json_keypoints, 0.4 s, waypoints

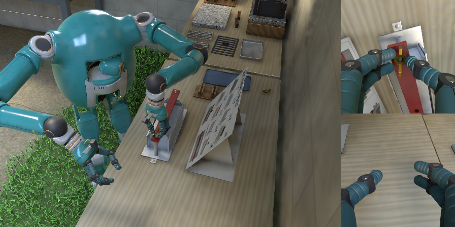R 655 -174 179, 60 52 -61, 65 -76 0, 45, tips 0 -31 146, 12 30 146, -12 31 146. L 518 59 142, 2 1 -100, -89 -46 -2, 14, tips 0 19 146, 12 -11 145, -12 -13 145. Base. Camera 1336 -353 1066, -64 37 -67, 48 88 3
{"right": {"points": [583.0, -236.1, 252.5, 633.7, -149.2, 179.5, 676.0, -198.2, 179.3], "thumb": [0.0, -31.4, 145.5], "index": [11.5, 30.2, 146.3], "middle": [-11.5, 30.6, 146.4]}, "left": {"points": [516.0, 58.1, 261.9, 503.1, 51.1, 141.6, 533.2, 66.6, 142.2], "thumb": [0.0, 18.9, 146.0], "index": [11.5, -11.1, 145.2], "middle": [-11.5, -13.0, 145.0]}, "base": [0.0, 0.0, 0.000]}

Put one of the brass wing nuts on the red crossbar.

{"right": {"points": [582.6, -235.6, 252.3, 633.3, -149.0, 178.9, 675.7, -197.9, 179.1], "thumb": [0.0, -31.7, 145.3], "index": [11.5, 30.5, 146.3], "middle": [-11.5, 30.4, 146.4]}, "left": {"points": [516.2, 68.6, 264.5, 491.9, 55.0, 143.8, 546.6, 83.6, 145.4], "thumb": [0.0, 32.4, 144.5], "index": [11.5, -26.6, 146.2], "middle": [-11.5, -26.7, 146.1]}, "base": [-0.3, 0.3, 0.000]}
